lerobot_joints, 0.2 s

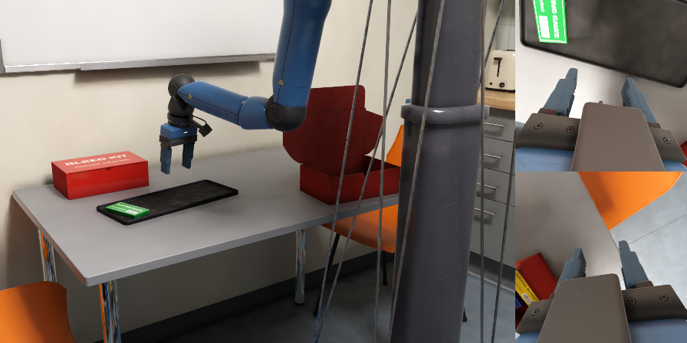R joints 31 2 102 5 -90 -21, 453 -411 876, 26 -4 -97, -16 -99 0, 50. L joints 31 4 99 1 -92 -7, 440 428 863, 17 7 -98, 40 -92 0, 65. Torso joints 746. Base. Camera -1013 835 1265, 88 -40 -27, -41 -91 0
{"right_j1.pos": 30.5, "right_j2.pos": 1.9, "right_j3.pos": 102.3, "right_j4.pos": 5.4, "right_j5.pos": -90.0, "right_j6.pos": -20.7, "right_grip.pos": 53, "left_j1.pos": 31.4, "left_j2.pos": 3.6, "left_j3.pos": 98.8, "left_j4.pos": 1.4, "left_j5.pos": -91.9, "left_j6.pos": -7.5, "left_grip.pos": 70, "t1.pos": 746.4, "forward.pos": 0.0, "left.pos": 0.0, "turn_left.pos": 0.0}

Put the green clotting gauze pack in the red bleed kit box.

{"right_j1.pos": 30.5, "right_j2.pos": 1.9, "right_j3.pos": 102.3, "right_j4.pos": 5.4, "right_j5.pos": -90.0, "right_j6.pos": -20.7, "right_grip.pos": 53, "left_j1.pos": 36.8, "left_j2.pos": 9.1, "left_j3.pos": 91.6, "left_j4.pos": 2.0, "left_j5.pos": -89.2, "left_j6.pos": -9.9, "left_grip.pos": 70, "t1.pos": 746.4, "forward.pos": 0.1, "left.pos": 0.1, "turn_left.pos": 0.0}
